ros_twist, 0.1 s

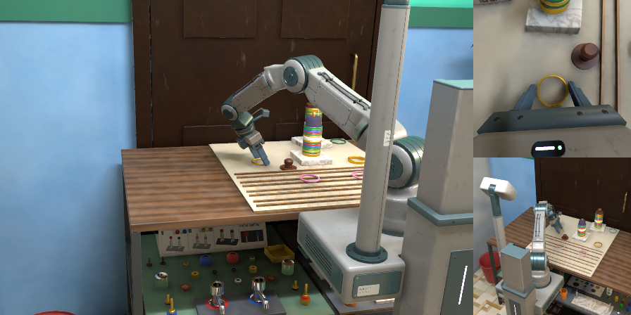R 679 172 28, 10 -49 -87, -98 -18 -1, 65. Base. Camera -997 682 599, 92 -23 -31, -23 -97 3

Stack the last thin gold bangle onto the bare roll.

twist: {linear: {x: -0.001, y: -0.060, z: 0.188}, angular: {x: 0.00, y: 0.00, z: 0.00}}
gripper: {position: 0.058}
cmd_vel: {linear: {x: 0.000, y: 0.000}, angular: {z: 0.00}}
